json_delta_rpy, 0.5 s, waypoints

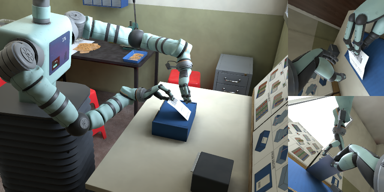R 563 34 911, 90 -22 -38, 35 -13 93, 0, tips 12 36 103, 18 42 105, 4 43 105. L 632 18 931, 37 -7 -93, 9 100 -4, 42, tips 13 -12 105, 18 -67 105, 4 -67 106. Base. Camera 608 -988 1462, -14 87 -47, 99 16 2

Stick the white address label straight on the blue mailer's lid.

{"right": {"position": {"x": -19.9, "y": 2.9, "z": -37.6}, "rotation": {"roll": 0.2, "pitch": 0.0, "yaw": -0.1}, "thumb": {"thumb_x": 5.0, "thumb_y": 33.2, "thumb_z": -21.1}, "index": {"index_x": -3.1, "index_y": -26.3, "index_z": -16.7}, "middle": {"middle_x": 0.1, "middle_y": -12.5, "middle_z": -7.3}}, "left": {"position": {"x": -4.1, "y": 0.8, "z": -29.2}, "grip": 0.53, "thumb": {"thumb_x": 0.0, "thumb_y": 0.2, "thumb_z": 0.4}, "index": {"index_x": 0.0, "index_y": 0.0, "index_z": -0.7}, "middle": {"middle_x": 0.0, "middle_y": 0.1, "middle_z": 0.0}}, "base": {"forward": 0.0, "left": -0.1, "turn_left": 0.0}}
